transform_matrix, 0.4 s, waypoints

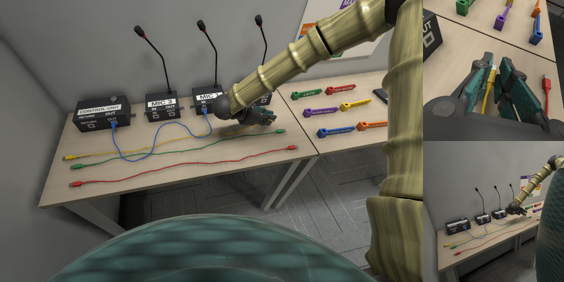R 684 -241 58, 27 -81 -51, -95 -31 -1, 14. Base. Camera 125 -2 633, 61 -1 -79, -1 -100 0
matrix: 0.155 -0.950 0.272 0.684 -0.489 -0.313 -0.814 -0.241 0.858 -0.006 -0.513 0.058; gripper: 0.014
base: 0.000 0.000 0.000

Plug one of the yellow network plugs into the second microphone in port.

matrix: 0.294 -0.815 0.500 0.690 -0.420 -0.580 -0.698 -0.233 0.858 -0.005 -0.513 0.072; gripper: 0.000
